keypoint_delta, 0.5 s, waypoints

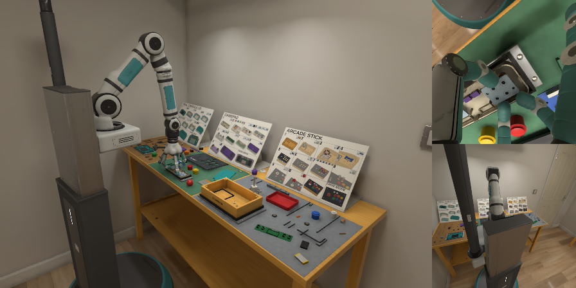R -235 587 1349, -2 100 -1, 78 2 63, 32, tips 0 -24 133, 102 -33 138, 14 20 133, -14 20 133, -102 -33 138. Base. Camera 1465, 0 31 95, 100 -1 0

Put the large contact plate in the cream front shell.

R501504500503499502496499496t500503499i500500499m500499499r500499499l500500499
